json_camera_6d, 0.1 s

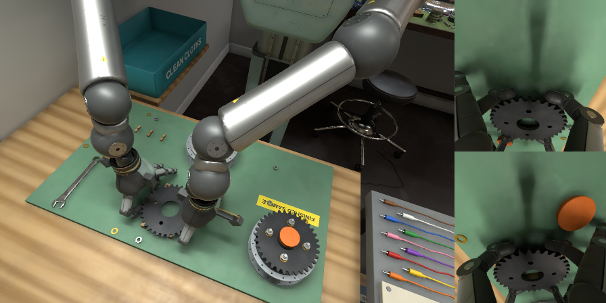R -208 127 671, 5 66 75, 40 -70 59, 44, tips 0 -32 129, 23 103 129, 0 30 131, -23 102 129. L -80 179 644, -20 56 80, -41 70 -59, 44, tips 0 32 129, 23 -102 130, 0 -30 130, -23 -103 129. Base. Camera 626, 10 -64 -76
{"right": {"position": [-0.208, 0.127, 0.671], "rotation": [-0.916, -0.270, 0.295, 0.398, -0.704, 0.588], "gripper": 0.044, "thumb": [0.000, -0.032, 0.129], "index": [0.023, 0.103, 0.129], "middle": [0.000, 0.030, 0.131], "ring": [-0.023, 0.102, 0.129]}, "left": {"position": [-0.080, 0.179, 0.644], "rotation": [0.888, 0.451, -0.089, -0.412, 0.695, -0.589], "gripper": 0.044, "thumb": [0.000, 0.032, 0.129], "index": [0.023, -0.102, 0.130], "middle": [0.000, -0.030, 0.130], "ring": [-0.023, -0.103, 0.129]}, "base": [0.000, 0.000, 0.000]}

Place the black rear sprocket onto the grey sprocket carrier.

{"right": {"position": [-0.203, 0.129, 0.670], "rotation": [-0.916, -0.270, 0.296, 0.398, -0.705, 0.587], "gripper": 0.044, "thumb": [0.000, -0.031, 0.129], "index": [0.023, 0.102, 0.129], "middle": [0.000, 0.030, 0.131], "ring": [-0.023, 0.102, 0.129]}, "left": {"position": [-0.086, 0.177, 0.646], "rotation": [0.888, 0.450, -0.089, -0.412, 0.696, -0.588], "gripper": 0.044, "thumb": [0.000, 0.032, 0.129], "index": [0.023, -0.103, 0.129], "middle": [0.000, -0.030, 0.130], "ring": [-0.023, -0.103, 0.129]}, "base": [0.000, 0.000, 0.000]}
